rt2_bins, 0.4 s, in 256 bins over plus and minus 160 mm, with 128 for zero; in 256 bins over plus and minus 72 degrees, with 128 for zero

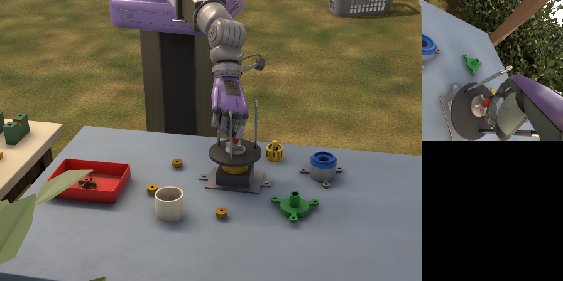R 569 395 907, 10 -17 -98, 83 56 -1, 0, tips 17 41 103, 20 51 102, 7 32 70, -8 29 64, -17 30 57. Base. Camera 1735 777 1561, -83 -30 -47, -33 94 -2

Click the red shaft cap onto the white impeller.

0 128 127 128 128 128 128 255 128 127 129 128 129 129 128 128 128 128 128 128 128 128 128 128 128 128
